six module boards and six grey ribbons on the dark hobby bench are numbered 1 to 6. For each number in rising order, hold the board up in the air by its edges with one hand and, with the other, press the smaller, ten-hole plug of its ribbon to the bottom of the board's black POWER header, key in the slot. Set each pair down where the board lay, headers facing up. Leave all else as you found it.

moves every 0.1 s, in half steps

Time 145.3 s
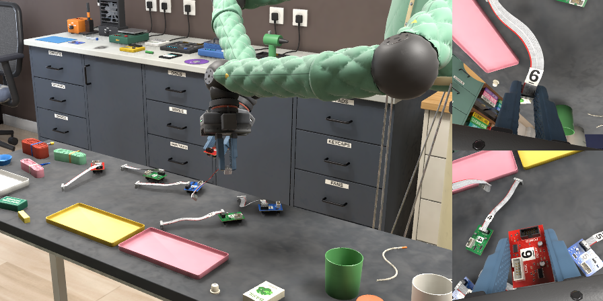C520 R489647652453571448426499567039e505564797 L498640604504588453597507523016e579564540

R486470497493538507500e495514465 L472486555523432516500e472528529
R484480491497518502500e492494467 L472484555518430512500e468526532
R483486485e493490476 L474484557516428506500e464530537
R483490490500500500500e496496481 L472484558514428503500e464534539
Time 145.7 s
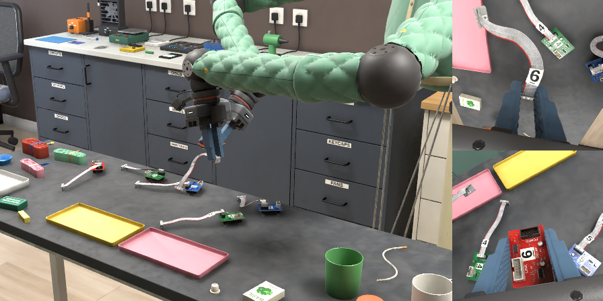C520 R485641650439567458443500582039e504564793 L491637617517595475566508575016e573570545

R485490493e497498485 L472482558513426501500e467532540
R493494497e498500487 L474482557511426498500e468530539
R499496498 L471480556510424493500e467528540
L471482556506426488500
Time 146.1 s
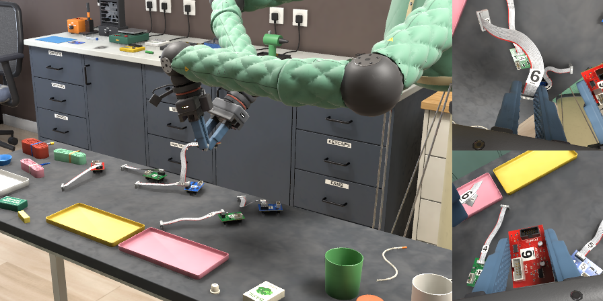C520 R482640649439567458444500583039e503563791 L484634629528596496515500599016e568575552

R503496501 L472482558504426485500
L472480558505426482500
L476482553505434482500
L482488549503442483500
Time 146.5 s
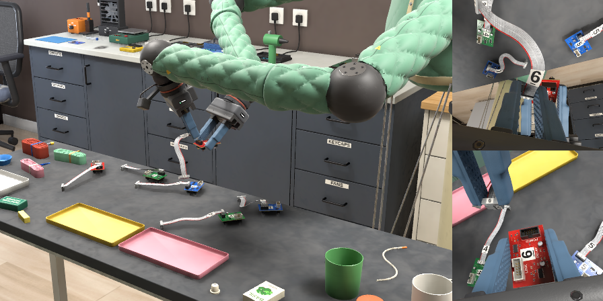C520 R482640649439567458443500582039e503563791 L478630641537591518461498592016e562581560

R503496501 L492494537502458489500e481512525
L506504527501480494500e490510517
L517510518
L518512512
